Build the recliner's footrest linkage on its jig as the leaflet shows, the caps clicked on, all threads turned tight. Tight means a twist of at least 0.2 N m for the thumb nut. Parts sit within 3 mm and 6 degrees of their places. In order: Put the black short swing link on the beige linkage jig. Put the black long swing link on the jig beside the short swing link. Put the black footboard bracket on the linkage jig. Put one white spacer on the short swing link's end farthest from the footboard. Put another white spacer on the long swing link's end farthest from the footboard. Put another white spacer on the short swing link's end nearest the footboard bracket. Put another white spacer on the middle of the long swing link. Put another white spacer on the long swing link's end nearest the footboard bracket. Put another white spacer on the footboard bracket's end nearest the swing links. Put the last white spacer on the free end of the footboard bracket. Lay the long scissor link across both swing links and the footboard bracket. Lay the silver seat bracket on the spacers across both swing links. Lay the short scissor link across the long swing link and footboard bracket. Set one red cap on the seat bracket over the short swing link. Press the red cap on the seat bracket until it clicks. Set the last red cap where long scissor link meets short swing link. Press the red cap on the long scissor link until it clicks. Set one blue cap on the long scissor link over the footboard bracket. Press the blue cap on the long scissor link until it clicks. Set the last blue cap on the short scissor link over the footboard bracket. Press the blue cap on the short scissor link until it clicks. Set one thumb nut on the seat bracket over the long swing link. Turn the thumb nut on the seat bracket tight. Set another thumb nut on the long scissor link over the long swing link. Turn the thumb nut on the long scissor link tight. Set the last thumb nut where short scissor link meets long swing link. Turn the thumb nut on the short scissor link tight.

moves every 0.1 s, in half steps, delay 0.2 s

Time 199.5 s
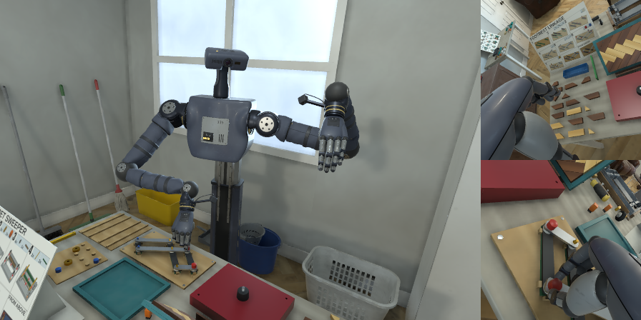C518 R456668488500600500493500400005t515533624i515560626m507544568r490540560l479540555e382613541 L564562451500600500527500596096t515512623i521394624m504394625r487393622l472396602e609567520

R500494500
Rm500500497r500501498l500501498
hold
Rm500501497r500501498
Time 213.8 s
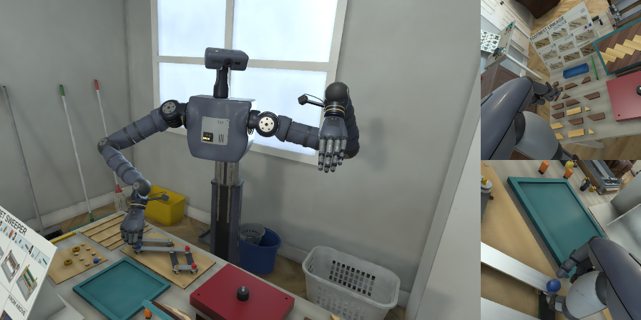C518 R409668487500600500494500400009t515530624i515563626m507544574r490540566l478539560e354593563 L564562451500600500527500596096t515512623i521394624m504394625r487393622l472396602e609567520

Rt500503499i500497499
Rt501508497i501493497m500500499r500500499l501501498
Rt501514496i502489496m500500497r500500497
Rt501514496i502488496l501500497
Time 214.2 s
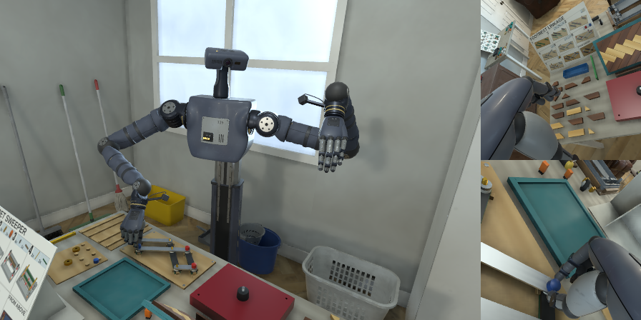C518 R409668486500600500494500400007t515530625i516560626m507544574r490540566l478539560e354593563 L564562451500600500527500596096t515512623i521394624m504394625r487393622l472396602e609567520

Rm500500497r500500497l501500497
Rm500500497r500500497
Rm500500497l500500498
Rm500500497r499500497l500500498
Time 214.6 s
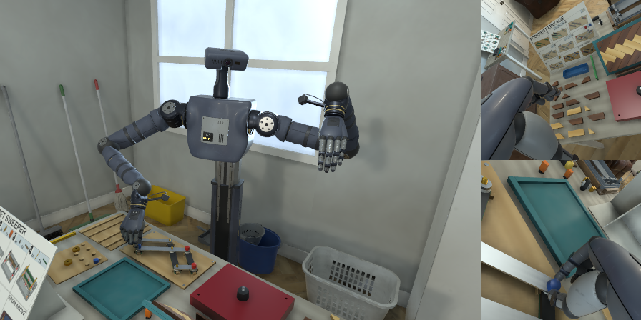C518 R408668487500600500494500400005t515532624i516559625m507544570r491540562l479539556e354593563 L564562451500600500527500596096t515512623i521394624m504394625r487393622l472396602e609567520

hold
Rm500500497r500501497l500501498
R500496500
Rm500500497r500501498l500501498
